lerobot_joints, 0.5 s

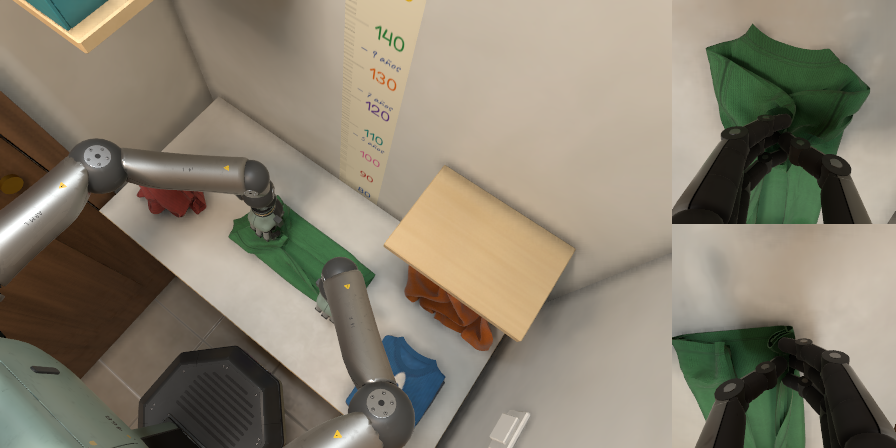R joints 81 27 -111 82 -64 -4 -34, 546 -166 38, 0 0 -100, -100 0 0, 0, tips 0 -5 143, 23 3 144, 0 12 147, -23 4 144. L joints 82 13 -112 63 -65 4 -38, 605 104 51, 0 0 -100, 100 -1 0, 0, tips 0 3 142, 23 -1 144, 0 -12 148, -23 -1 144. Torso joints 802. Base. Camera 382 -284 1176, 28 21 -94, 61 -79 1
{"right_j1.pos": 81.3, "right_j2.pos": 26.9, "right_j3.pos": -111.3, "right_j4.pos": 82.3, "right_j5.pos": -63.7, "right_j6.pos": -4.3, "right_j7.pos": -34.0, "right_grip.pos": 0, "right_thumb_x.pos": 0.0, "right_thumb_y.pos": -5.4, "right_thumb_z.pos": 142.7, "right_index_x.pos": 23.0, "right_index_y.pos": 3.2, "right_index_z.pos": 144.5, "right_middle_x.pos": 0.0, "right_middle_y.pos": 12.1, "right_middle_z.pos": 147.4, "right_ring_x.pos": -23.0, "right_ring_y.pos": 3.6, "right_ring_z.pos": 144.1, "left_j1.pos": 82.3, "left_j2.pos": 12.5, "left_j3.pos": -112.1, "left_j4.pos": 63.0, "left_j5.pos": -65.1, "left_j6.pos": 3.8, "left_j7.pos": -38.0, "left_grip.pos": 0, "left_thumb_x.pos": 0.0, "left_thumb_y.pos": 2.9, "left_thumb_z.pos": 142.1, "left_index_x.pos": 23.0, "left_index_y.pos": -1.4, "left_index_z.pos": 144.3, "left_middle_x.pos": 0.0, "left_middle_y.pos": -12.1, "left_middle_z.pos": 147.7, "left_ring_x.pos": -23.0, "left_ring_y.pos": -1.3, "left_ring_z.pos": 144.2, "t1.pos": 802.1, "forward.pos": 0.0, "left.pos": 0.0, "turn_left.pos": 0.0}

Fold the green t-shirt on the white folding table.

{"right_j1.pos": 81.1, "right_j2.pos": 26.7, "right_j3.pos": -111.4, "right_j4.pos": 81.6, "right_j5.pos": -63.5, "right_j6.pos": -4.2, "right_j7.pos": -34.4, "right_grip.pos": 0, "right_thumb_x.pos": 0.0, "right_thumb_y.pos": 2.5, "right_thumb_z.pos": 138.7, "right_index_x.pos": 23.0, "right_index_y.pos": 2.8, "right_index_z.pos": 144.4, "right_middle_x.pos": 0.0, "right_middle_y.pos": 1.1, "right_middle_z.pos": 143.4, "right_ring_x.pos": -23.0, "right_ring_y.pos": 2.7, "right_ring_z.pos": 143.7, "left_j1.pos": 81.4, "left_j2.pos": 11.2, "left_j3.pos": -112.8, "left_j4.pos": 59.8, "left_j5.pos": -64.1, "left_j6.pos": 4.4, "left_j7.pos": -39.4, "left_grip.pos": 0, "left_thumb_x.pos": 0.0, "left_thumb_y.pos": -3.4, "left_thumb_z.pos": 139.0, "left_index_x.pos": 23.0, "left_index_y.pos": -1.8, "left_index_z.pos": 144.3, "left_middle_x.pos": 0.0, "left_middle_y.pos": -0.7, "left_middle_z.pos": 143.5, "left_ring_x.pos": -23.0, "left_ring_y.pos": -1.0, "left_ring_z.pos": 144.2, "t1.pos": 802.1, "forward.pos": -0.2, "left.pos": 0.0, "turn_left.pos": 0.0}
